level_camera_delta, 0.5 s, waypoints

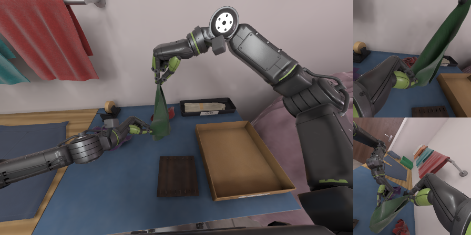R -58 194 354, -40 92 -1, -92 -39 3, 0, tips 12 40 125, 17 50 125, 6 45 63, -10 43 56, -22 42 51. L -115 393 308, 74 63 23, 25 6 -97, 0, tips 17 -38 125, 17 -51 126, 6 -45 63, -10 -43 56, -22 -42 51. Base. Head -3 46. Camera 1344, 0 72 69, 100 0 0

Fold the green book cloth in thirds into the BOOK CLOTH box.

R540500505499533496500t505523491i504480491m500500500r500500500l500500500 L490470510502504524500t501475490i504521490m500500500r500500500l500500500 B500500500
